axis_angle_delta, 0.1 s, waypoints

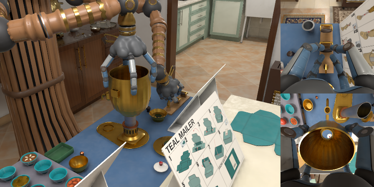R 744 -152 1095, 0 0 -100, 71 71 0, 155, tips 0 -89 179, 87 -1 179, 0 86 179, -87 -1 179. L 676 370 789, 0 67 -74, 71 53 47, 34, tips 0 27 179, 26 0 179, 0 -27 179, -27 0 179. Base. Camera 1298 -897 1504, -50 74 -45, 83 55 -2

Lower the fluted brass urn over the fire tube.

right position: -1.1 1.7 2.6; rotation: -0.09 0.91 0.40 0.7; gripper: 14.2; thumb: 0.0 2.6 0.1; index: -4.4 0.2 -0.4; middle: 0.0 -4.4 -0.4; ring: 4.5 0.3 -0.4
left position: 0.0 0.0 0.1; rotation: -0.80 -0.56 -0.23 0.3; gripper: 3.3; thumb: 0.0 0.0 -0.1; index: 0.1 0.0 0.0; middle: 0.0 0.0 0.0; ring: 0.0 0.0 0.0
base: 0.0 0.0 0.0
